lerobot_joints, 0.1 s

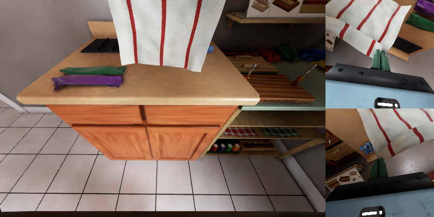R joints 163 30 -68 83 87 -98 63, 559 -147 1252, 70 18 -69, 1 96 27, 2. L joints 162 24 -68 82 85 -97 64, 563 98 1246, 70 -21 -68, 5 97 -25, 2. Torso joints 260. Base. Head 0 49. Camera 236 0 1157, 66 0 -75, 0 -100 0
{"right_j1.pos": 162.9, "right_j2.pos": 30.0, "right_j3.pos": -68.2, "right_j4.pos": 83.3, "right_j5.pos": 86.7, "right_j6.pos": -98.1, "right_j7.pos": 63.4, "right_grip.pos": 1, "left_j1.pos": 161.7, "left_j2.pos": 24.3, "left_j3.pos": -67.6, "left_j4.pos": 81.8, "left_j5.pos": 84.9, "left_j6.pos": -96.6, "left_j7.pos": 63.6, "left_grip.pos": 2, "t1.pos": 260.0, "forward.pos": 0.0, "left.pos": 0.0, "turn_left.pos": 0.0, "pan.pos": 0.0, "tilt.pos": 48.6}

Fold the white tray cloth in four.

{"right_j1.pos": 162.8, "right_j2.pos": 30.1, "right_j3.pos": -68.2, "right_j4.pos": 83.7, "right_j5.pos": 86.7, "right_j6.pos": -98.0, "right_j7.pos": 63.6, "right_grip.pos": 0, "left_j1.pos": 161.4, "left_j2.pos": 24.6, "left_j3.pos": -67.6, "left_j4.pos": 82.4, "left_j5.pos": 84.8, "left_j6.pos": -96.5, "left_j7.pos": 63.9, "left_grip.pos": 0, "t1.pos": 260.0, "forward.pos": 0.0, "left.pos": 0.0, "turn_left.pos": 0.0, "pan.pos": 0.2, "tilt.pos": 48.6}
